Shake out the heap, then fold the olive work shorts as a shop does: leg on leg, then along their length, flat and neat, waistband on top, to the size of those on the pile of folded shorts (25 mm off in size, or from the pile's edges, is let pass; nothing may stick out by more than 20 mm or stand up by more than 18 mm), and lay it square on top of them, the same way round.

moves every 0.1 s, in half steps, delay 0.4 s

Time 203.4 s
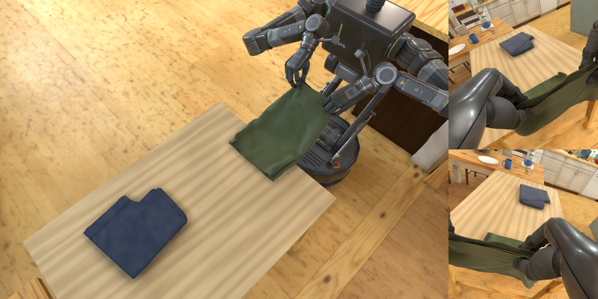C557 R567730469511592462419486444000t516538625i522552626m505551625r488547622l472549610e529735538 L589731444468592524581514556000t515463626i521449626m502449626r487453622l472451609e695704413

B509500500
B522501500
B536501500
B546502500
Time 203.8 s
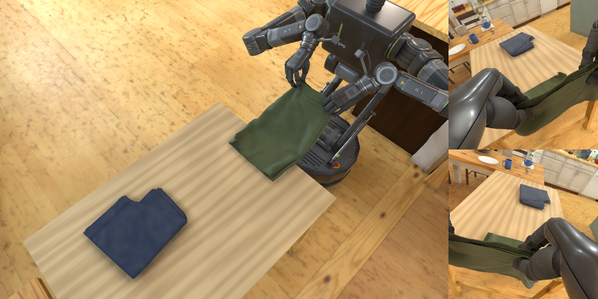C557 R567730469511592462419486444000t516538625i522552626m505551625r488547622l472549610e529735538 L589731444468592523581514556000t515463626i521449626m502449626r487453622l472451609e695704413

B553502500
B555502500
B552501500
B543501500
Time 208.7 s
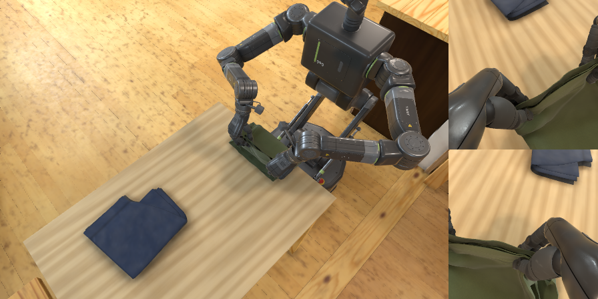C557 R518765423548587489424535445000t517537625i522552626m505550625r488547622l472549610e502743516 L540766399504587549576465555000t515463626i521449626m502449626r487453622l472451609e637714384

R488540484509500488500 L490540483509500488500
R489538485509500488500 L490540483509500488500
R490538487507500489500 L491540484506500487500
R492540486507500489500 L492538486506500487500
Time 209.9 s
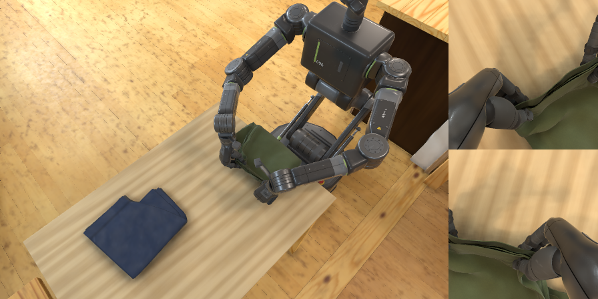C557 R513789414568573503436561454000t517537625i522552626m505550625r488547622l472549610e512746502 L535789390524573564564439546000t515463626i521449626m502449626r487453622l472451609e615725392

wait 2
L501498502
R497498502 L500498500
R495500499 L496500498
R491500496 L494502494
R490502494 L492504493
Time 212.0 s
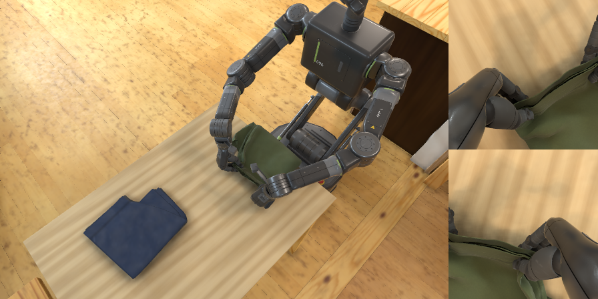C557 R510791412568573503436562454002t517538624i522556627m503554624r487555622l471557610e513745499 L533791388524573564564438546002t516461625i522444626m504444625r487444622l471443610e611727394

Rt501500500i500497500 Lt500500501i500502500
Rt500502500
Li500502500
Lt500499500
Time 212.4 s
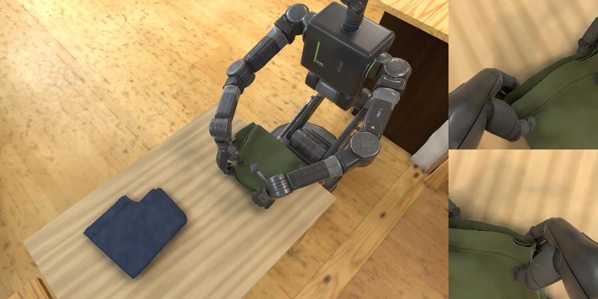C557 R510791412568573503436562454034t515523624i521573625m504571625r488569622l472570610e513745499 L533791388524573564564438546033t515477624i521428625m504430625r487431622l472430609e611727394

hold
R500498500 L498498501498500501500
R496496498498500504500 L496496498497500502500
R492496493497500506500 L492496493496500505500
R485494490495500507500 L489494488495500507500
R484494488493500508500 L487496485493500508500
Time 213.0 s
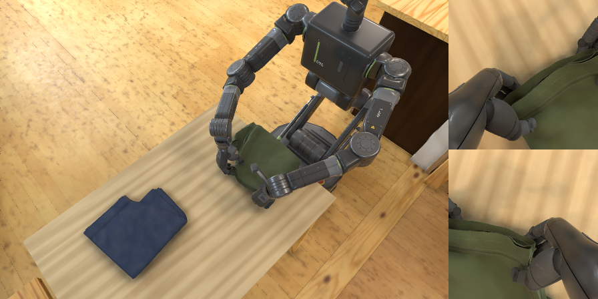C557 R510791412568573503436562454030t515524624i521569626m504570625r487570622l473572609e513744499 L533791388524573564564439546030t515476625i521431625m504430625r487430622l473429609e611727394

R483494487493500508500 L487496485493500508500
R483494487492500509500 L485494486493500508500
R482492485493500511500 L484490484493500511500
R481488488491500512500 L484486484489500513500
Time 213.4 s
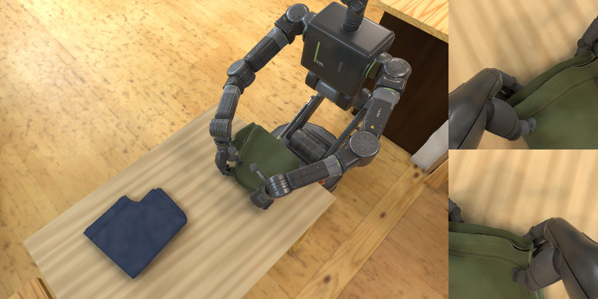C557 R507791410565576502434558452030t515524624i521569626m504570625r487570622l473572609e513743498 L531791386521576562566442548030t515476625i521431625m504430625r487430622l473429609e610727395

R484484488489500513500e491492505 L487482485490500515500
R486480496488502516500 L493478488490500515500
R492474502488502516500 L501474493488500516500
R495468512488500516500 L506468499488500516500
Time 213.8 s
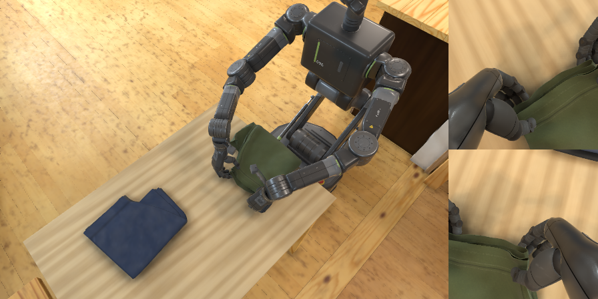C557 R503790407560580498430551449030t515525624i521569626m504570625r487570622l473572609e513742497 L527790382516580558570449551030t515476625i521431625m504430625r487430622l473429609e610727395

R497464515488500516500 L512464500488500516500e544480477
R494460517488500516500 L512460500488500516500
R490458519487500514500 L511458499488500516500
R489456520489500513500 L511456499490500515500
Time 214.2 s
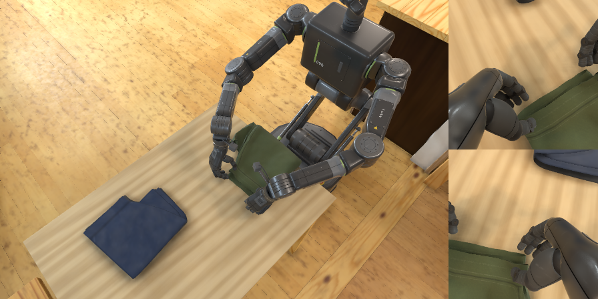C557 R500786405551585491425539446030t515525624i521569626m504570625r487570622l473572609e510742502 L525786379507585551575461554030t515476625i521431625m504430625r487430622l473429609e616725391

R488456523490500515500 L512454498490500515500
R488454523488498516500 L512454498488500516500
R489456525488500516500 L513456499488500516500
R491458528488500516500 L517458502488500516500
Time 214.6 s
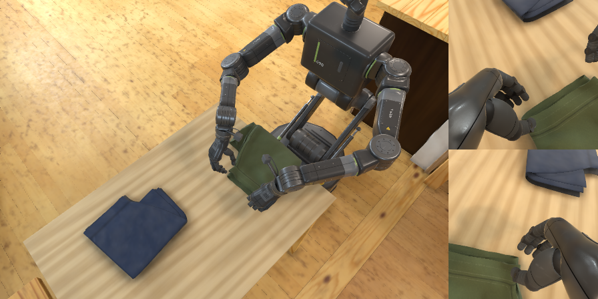C557 R498778408541590483422525443030t515525624i521569626m504570625r487570622l473572609e505743510 L527779378498590544578474557030t515476625i521431625m504430625r487430622l473429609e626721387

R493458536488500516500 L522458506488500516500
R497460543488500516500e480494550 L527458510488500516500e552482491
R500458548488500516500 L532458516488500516500
R503458554490498515500 L538460518490500515500
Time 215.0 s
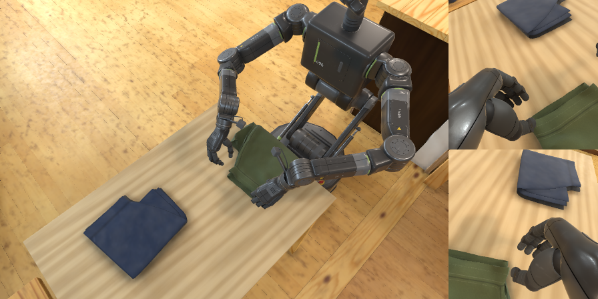C557 R496770413531592476419512442030t515525624i521569626m504570625r487570622l473572609e501742517 L529770377487592537580488558030t515476625i521431625m504430625r487430622l473429609e635718384

R503458558489498513500 L540458521490500515500
R504464555489500513500 L537462520490500515500
R503472546493500511500 L530470517493500511500
R502480531495500507500 L520480511495500507500
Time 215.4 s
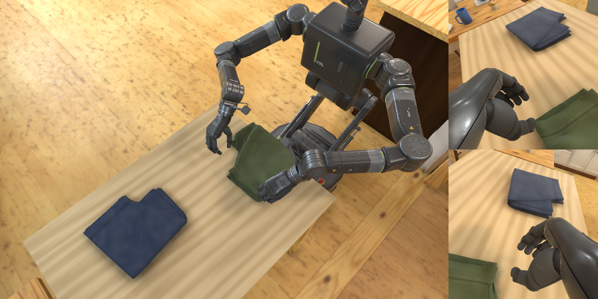C557 R494762421520593468419497441030t515525624i521569626m504570625r487570622l473572609e498741528 L534762379477593529581502559030t515476625i521431625m504430625r487430622l473429609e646715383

hold
hold
hold
hold
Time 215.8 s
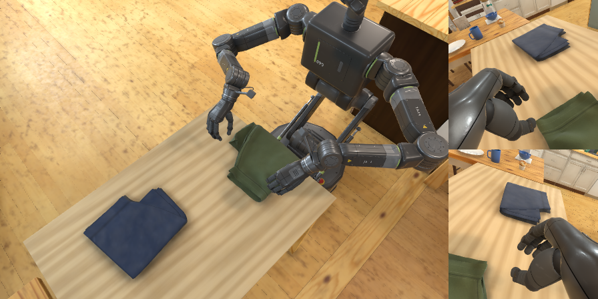C557 R495755431512592463420487442030t515525624i521569626m504570625r487570622l473572609e496741538 L541755382468592523580513559030t515476625i521431625m504430625r487430622l473429609e656714383

B499500500
B492501500
B478503500
B462505500
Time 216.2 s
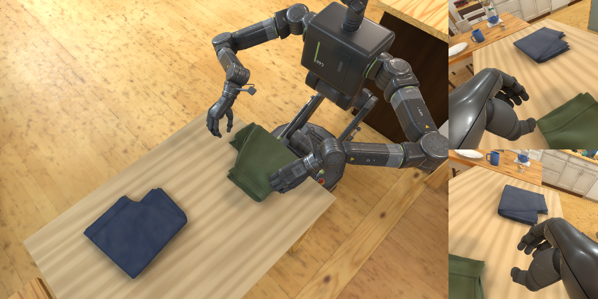C557 R494755431511592462420486442030t515525624i521569626m504570625r487570622l473572609e496741538 L541755382467592523580514559030t515476625i521431625m504430625r487430622l473429609e656714383

B449506500
B443507500
B444507500
R496502498 B451506500
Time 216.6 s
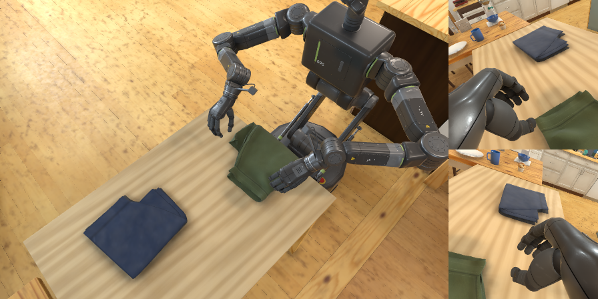C557 R500755436512592462420487442030t515525624i521569626m504570625r487570622l473572609e502741543 L547755386468592523580513559030t515476625i521431625m504430625r487430622l473429609e663714388

B461504500
B477503500
hold
hold
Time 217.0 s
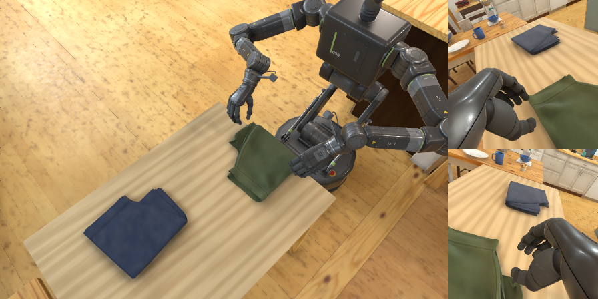C557 R521754451511592462420485442030t515525624i521569626m504570625r487570622l473572609e521741557 L567754401467592522580514559030t515476625i521431625m504430625r487430622l473429609e681714402

hold
hold
hold
hold
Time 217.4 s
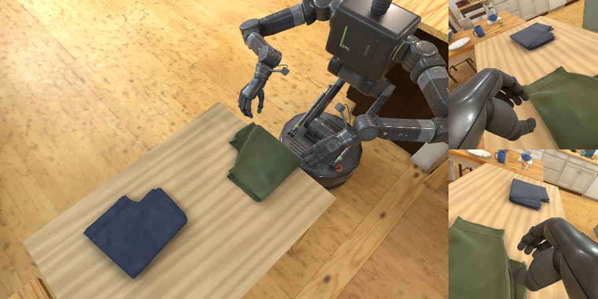C557 R525754454511592462420486442030t515525624i521569626m504570625r487570622l473572609e526741560 L571754404467592522580514559030t515476625i521431625m504430625r487430622l473429609e686714405

hold
hold
hold
hold
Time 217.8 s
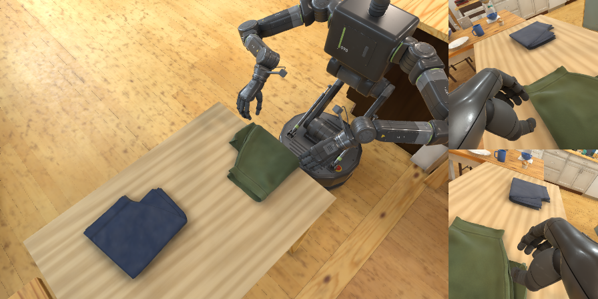C557 R524754453511592462420486442030t515525624i521569626m504570625r487570622l473572609e525741560 L571754404467592523580514559030t515476625i521431625m504430625r487430622l473429609e686714405

R512504509499500503500t500498500i500502500m500501500r500502500l500502500 L508502514497498502500t500501499i500498500m500499500r500499500l500498500
R523510517497498506500t500492500i500508500m500507500r500508500l500507500 L515510526493498504500t500507499i500493500m500493500r500493500l500492500
R536520523496498509500t500487500i500513500m500513500r500513500l501510500 L523520540491496505500t500513500i500488500m500488500r500488500l500488500
R541524527495498512500t500483500i500516500m500516500r500517500l500516500 L524524546490496506500t500517500i500484500m500484500r500484500l500484500
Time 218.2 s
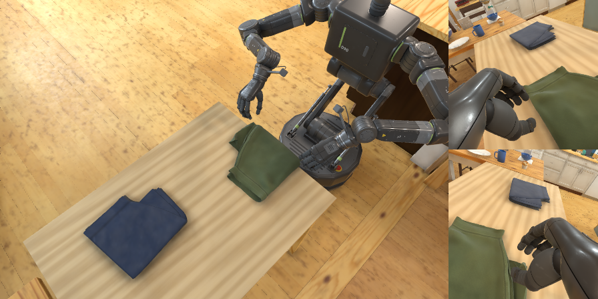C557 R524755453511592462420486442030t515525624i521569626m504570625r487570622l473572609e526741560 L571755404467592523580514559030t515476625i521431625m504430625r487430622l473429609e686714405

R543528526496496514500t500482500i500517500m500517500r500517500l500516498 L522526547488494507500t500518500i500483500m500483500r501483500l500487499
R540528526496496514500t500482500i500517500m500517500r500516500l499515496 L521528545488494507500t500518500i500483500m500482500r501483500l500488497
R536528523495496512500t500482499i500517499m500518500r500516500l500510496 L518530543489494509500t500518499i500486500m500482500r500482500l500488495
R535528521494498513500t500487499i500512499m500514500r500510500l500508496 L516530539489496509500t500514499i500490500m500486500r500489500l500489495
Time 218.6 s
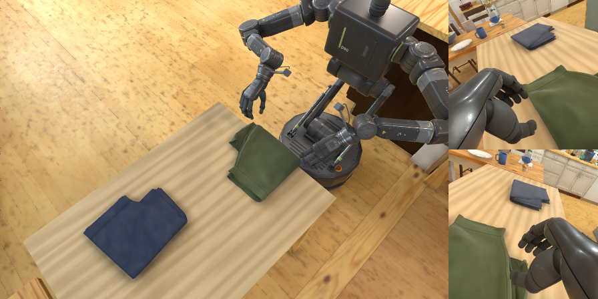C557 R529758456507592460421481441049t515515624i521579626m504579625r487579622l473581609e527744564 L574758409465592518578519560048t515484624i521422625m504421625r487421622l472419609e690717406

R532530516494498513500i500506499r500508499l500507496 L512530537488496507500i500493499r500492499l500492496
R529532514495496512500i500502499 L511530535488494507500i500495499
R525532511495496512500r500503500e510516513 L506530531488494507500
R521530509496496514500 L501530527488496507500e486530503
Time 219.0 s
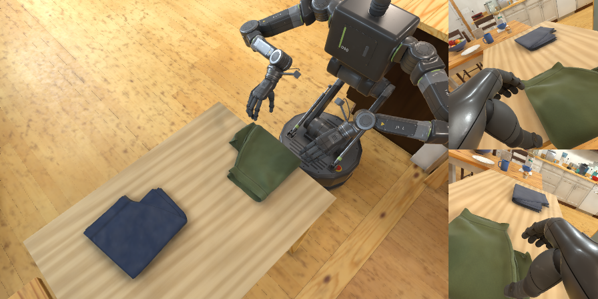C557 R537764461500591458425472440095t515492624i521602625m504601626r487601622l472599605e529749569 L578764418459591508574528561092t515507624i521401625m504399625r488399622l472401605e692723407

R516530504496498514500 L495532524488496507500e481530504
R512532500495498512500 L493534520488494507500
R510534497494498513500 L491534517489494509500
R509538495494500513500 L489538518489496509500
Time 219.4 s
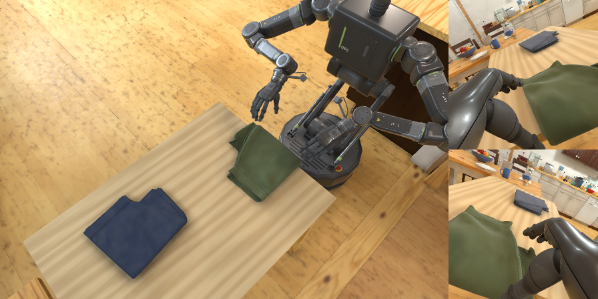C557 R542771463491588454430462440096t515488623i521601626m504606626r487607622l472604602e531753572 L579771424454589498570538560096t515512623i521395625m504394625r488394621l472396602e691730407

R509536495494500513500 L487540517488496507500
R506538494493500511500 L486540515488496507500
R504538495493500511500 L485540513488496507500
R504538495495500512500 L485538513488496507500e473536513
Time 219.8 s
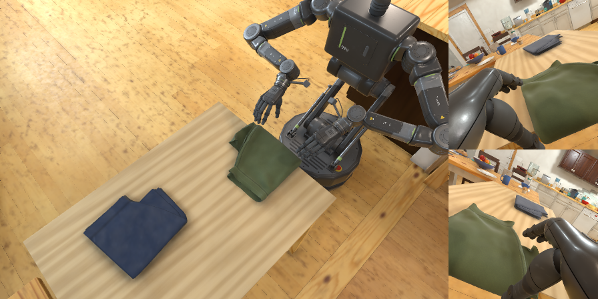C557 R544777463485586451434454440096t515488623i521601626m504606626r487607622l472604602e534759573 L577777427449586490566546560096t515512623i521395625m504394625r488394621l472396602e687738409

R506534494495500512500 L486536512490496506500
R503530494493500511500 L488532507490496506500
R499528494493500508500e511512499 L488528502491496505500
R496524493497500506500 L487524498493498504500
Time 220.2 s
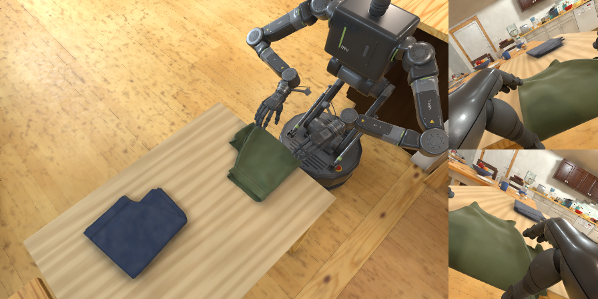C557 R545785461478582447438446443096t515488623i521601626m504606626r487607622l472604602e538764574 L574786429446582482562554557096t515512623i521395625m504394625r488394621l472396602e682747412

R490518487 L484520493
R486518483498500501500 L481520488499500503500
R483516482498500501500 L481516488499500503500
R486518487 L487516489
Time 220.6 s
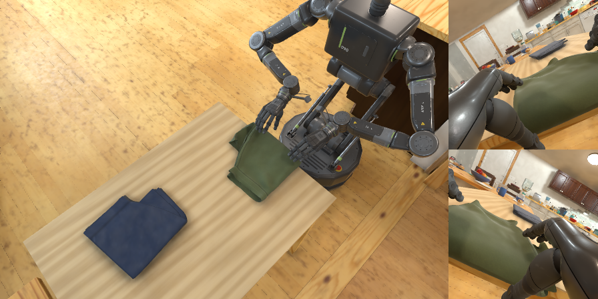C557 R544792459472578444442440445096t515488623i521601626m504606626r487607622l472604602e541767573 L571793430443578474558560555096t515512623i521395625m504394625r488394621l472396602e678752415

R490516490 L491516492
R491518492 L492516491e489502501
R493518492 L493516495
R494520494 L494514497
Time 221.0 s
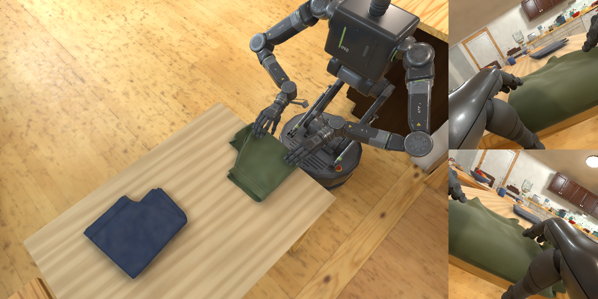C557 R541796456471577444443439445096t515488623i521601626m504606626r487607622l472604602e542768571 L567796428442577474557561554096t515512623i521395625m504394625r488394621l472396602e676754416

R496516498 L496514498
R497510499 L499508498
R500504500 L502504499
hold
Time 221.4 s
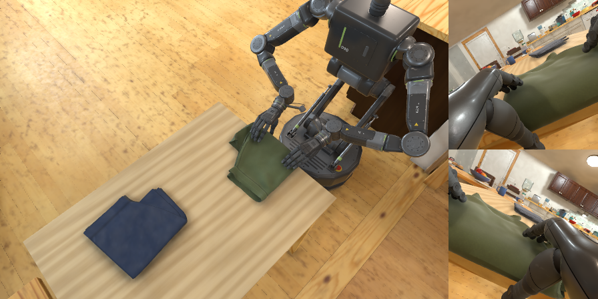C557 R540800454471577444443439445096t515488623i521601626m504606626r487607622l472604602e543770570 L565800426442577474557561554096t515512623i521395625m504394625r488394621l472396602e674755417

hold
L501498502
hold
hold
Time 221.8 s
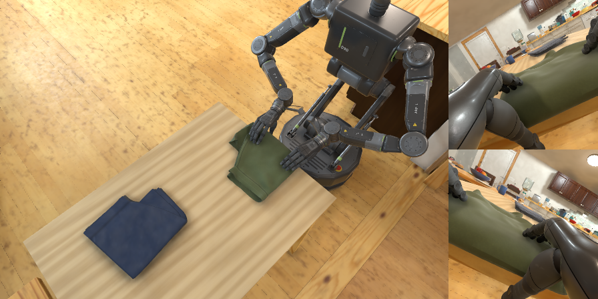C557 R539802454471577444443439445096t515488623i521601626m504606626r487607622l472604602e544770570 L565802425442577474557561554096t515512623i521395625m504394625r488394621l472396602e674756417

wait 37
R501500502 L501500502
L501502502
R502502503498500501500 L501504502
R504502502 L504502502498500501500
R505502504499500503500 L505502504
R506502506499500503500 L506502506498500501500
R507502508i500506498 L507500508499500503500
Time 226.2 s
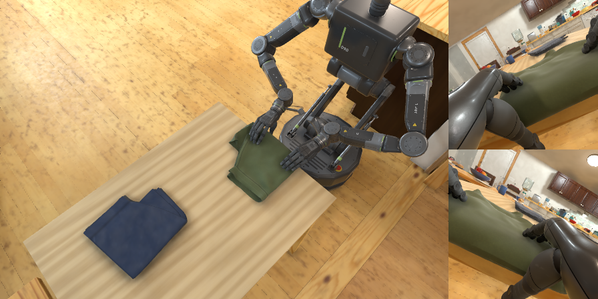C557 R539802454471577443443438446096t515488623i521601626m504607626r487607622l472604602e544771570 L565803425442577474557562554096t515512623i521395625m504394625r488393621l472396602e674756417

R508500507497500502500 L508500509498500504500r499500501
R509498508i500506498e502500503 L509500508
R510500510497500502500i500501500e501500506 L510500510497500502500
R511500512 L512500509r500502501
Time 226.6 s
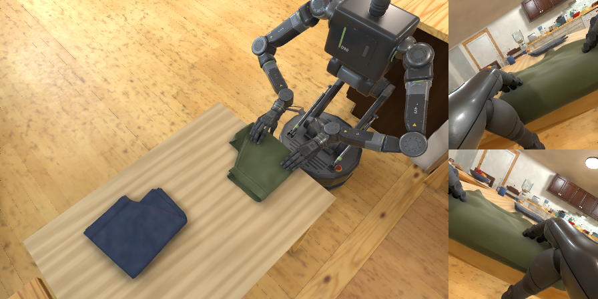C557 R540803455470576443444437446096t515488623i521603625m504607626r487607622l472604602e545771571 L566803426441576473557563554096t515512623i521395624m504393625r488393621l472396602e675757418

R513500511499500503500 L513500511499500503500
R510498510 L510498510499500503500
R508498509498500501500 L508498509
R506498506498500501500 Lr500502500
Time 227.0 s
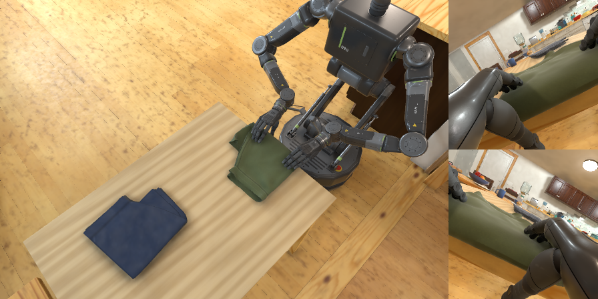C557 R542804457469575441445435447096t515488623i521606624m504607626r487607622l472604602e545772572 L568804428440575471555565552096t515512623i521395624m504393625r487392622l472396602e676758418

hold
hold
hold
Lr501501500
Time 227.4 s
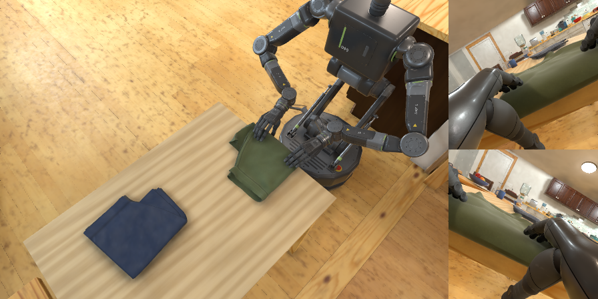C557 R543803458468574441445434448096t515488623i521606624m504607626r487607622l472604602e546772574 L569804429439574471555565552096t515512623i521395624m504393625r487393622l472396602e677759419

hold
R500498500 Lr501500500
hold
hold
Lr499500500
hold
hold
Lr500501500
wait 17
Lr499500500
R501500502
R501502502 L503500501
R501504502 L503502501
R501504502 L501504502
R501504502 L501504502r500500501
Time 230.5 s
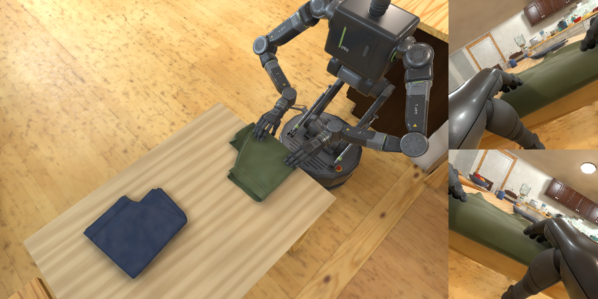C557 R543804458468574441445434448096t515488623i521606624m504607626r487607622l472604602e546772573 L569804429439574471555565552096t515512623i521395624m504393625r487393621l472396602e677759419

Rm500499500 L501504502m501501500
R501502502 L503504501498500501500r501501501
R504502502498500501500 L502502503
R505502504m499498500 L505502504r501502500e497498499
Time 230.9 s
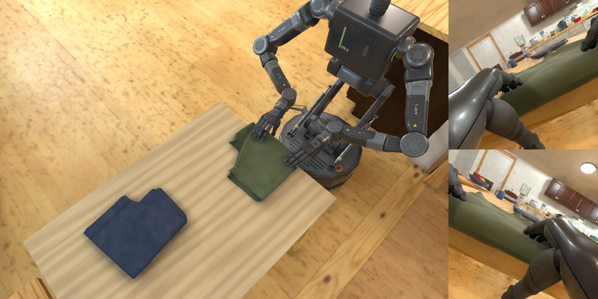C557 R543804458468574440446434448096t515488623i521606624m504608625r487608622l472604602e546773574 L569804430439574471555566552096t515512623i521395624m503393625r487392622l472396602e677759419

R506502506 L506500506498500501500r500502500
R507502508m500497500r501498500 L507500508m500503501
R509502508498500501500m500497500 L508500509
R510500510m500496500 L510500510501500502500m500503501
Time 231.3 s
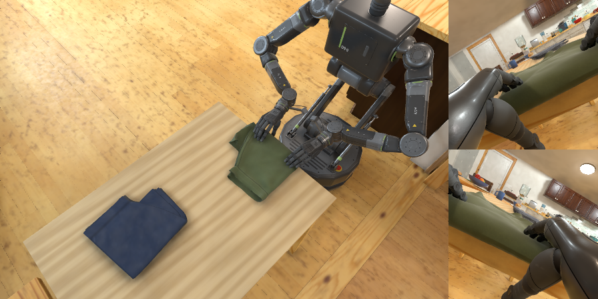C557 R544805458467573440446433449096t515488623i521606624m504608625r487608621l472604602e547773574 L570805430439573470554566551096t515512623i521394624m504392625r488392622l472396602e677760419

R511500512498500501500r500497500 L513500511499500503500m500504501
R511500512 L513500511
R510500510m500497501r500497501 L509500508
R506500506 L506500506
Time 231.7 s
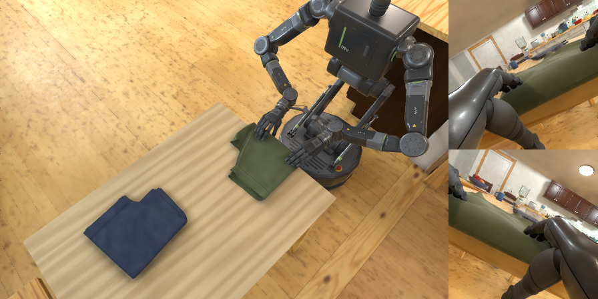C557 R545805460467572439447432449096t515488623i521606624m504607625r488608621l472604602e548774575 L571805431438572470554567551096t515512623i521394624m504392625r488393622l472396602e678760420

R504500502
R503500501500500500500r499498501 L502500503
L501500502
R501500502 Lm500504500
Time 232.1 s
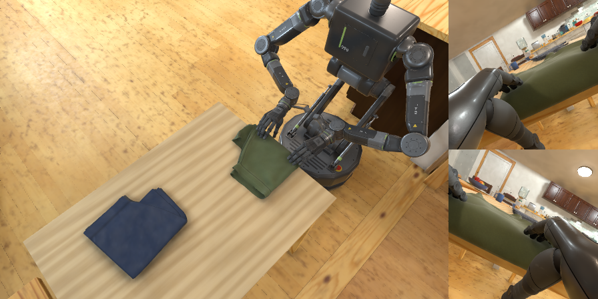C557 R547805461466572439447432449096t515488623i521606624m504607625r488607621l472604602e548774577 L573805433437572469553568550096t515512623i521394624m504393625r488393622l472396602e679761420

Rm500496501 Lr499502500
hold
Lr499501500
Lm499504501
hold
Rr500498501
Rm500497501
hold
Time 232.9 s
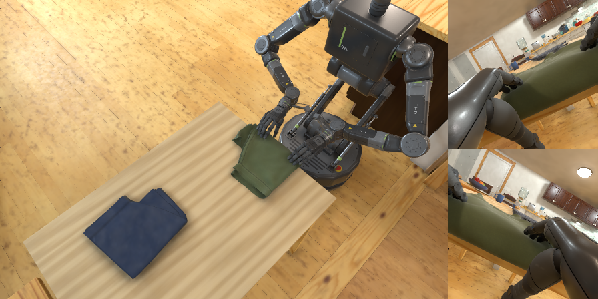C557 R547805461466571439447432450096t515488623i521606624m504606626r487607622l472604602e548774577 L573805433437572469553568550096t515512623i521394624m504393625r487394621l472396602e679761420

R500500500 Lm500505501r501500500
R496500498 L496500498i500499499
R494500494502500499500 L494498494
R492500493503500498500 L492498493502500499500
R490500490e491492489 L491498492502500496500
R487500489502500496500r500499500e489492488 L490500490i501496498
R487500489m500498500 L489500488502500496500i501495498m500502500r500499501
R488500491502500496500 L489500488505500497500
R487498489504500495500m500499500 L489498488i500495498m500501501
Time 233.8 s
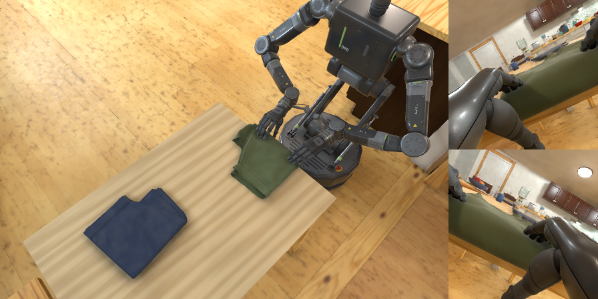C557 R546805461466572439447432449096t515488623i521606624m504606626r487606622l472604602e548774575 L572805432437572469553568550096t515512623i521397625m504395626r488394621l472396602e678760420

R487498489 L489500488502498496500i500495498m500500501
R487500489502500496500 L489500488502500496500i500495498r499501500e487490494
R489500488502500496500m499500500 L489500488504500495500i500498499m501500500
R489500488504500495500m500501500r500500499 L489498488i500499500r499502499
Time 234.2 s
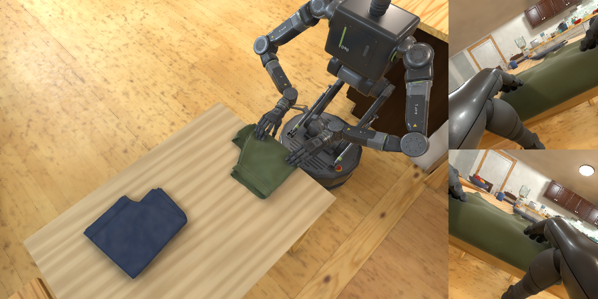C557 R544805459467573440446433448096t515488623i521606624m504605625r488606622l472604602e546773574 L570804431439573471554566552096t515512623i521396625m504396625r488392622l472396602e678760419

R487500489 L489498488
R487500489502500496500m500500501 L489500488503500498500m500500501
R490498490502500496500r500500501 L489500488m500499500
R490498490 L490498490502500496500
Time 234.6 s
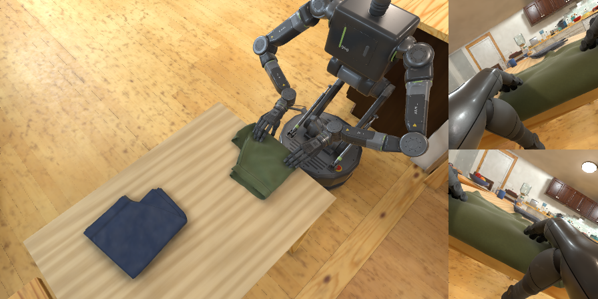C557 R542804457469575441445435447096t515488623i521606624m504605625r488606622l472604602e545772572 L569804429440575472556564553096t515512623i521395625m504395625r488392622l472396602e676758418

R491498492503500498500 L492498493502500496500m499500500r499501501
Rm499499500 L494498494
R496500498
Rr499500500 L499500498
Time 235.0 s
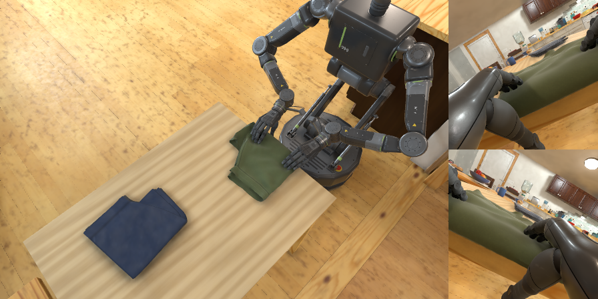C557 R540804455470576442444437446096t515488623i521606624m504607625r488607621l472604602e545772571 L567804427441576472556563553096t515512623i521394624m505394626r488393621l472396602e675757418

Lm500501500r500502501
hold
hold
Lr500503501
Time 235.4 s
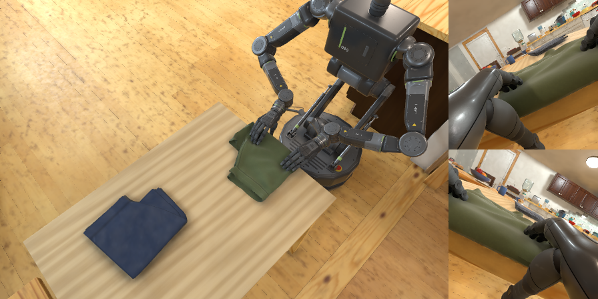C557 R539804454470577443444438446096t515488623i521606624m504606625r488607622l472604602e544771570 L566804426442577473557562554096t515512623i521394624m504394625r487393622l472396602e674757418

hold
Rr500499500
hold
hold
hold
Lm501501500
hold
Rm500499501
Rr500499501
hold
hold
Lr499503501
Rm500499500
Rr500499500
Lm499500500
hold
hold
hold
hold
hold
Lr500502500
Lm501501501
hold
hold
Lr500502501
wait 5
Lm500500499
Rr500500499
hold
hold
R499492498 L501494502
R500484500r500499501 L501486502
R502474503 L502476503m500501501
R506468506r500500501 L505470504
R509466508501500497500e488486502 L508468507502500499500r500499500
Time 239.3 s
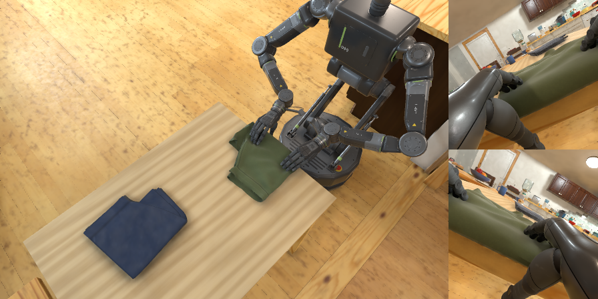C557 R539804454470577443444438446096t515488623i521606624m504607625r488607621l472604602e544771570 L566804426442577473557562554096t515512623i521394624m504393625r488393622l472396602e674757418

R511464512m500501500e488484502 L512468509
R516466516502500496500 L516468516503500498500
R520468519504500495500 L519466517504500495500e507480489
R519466517504500495500 L518466515506500494500e506476487
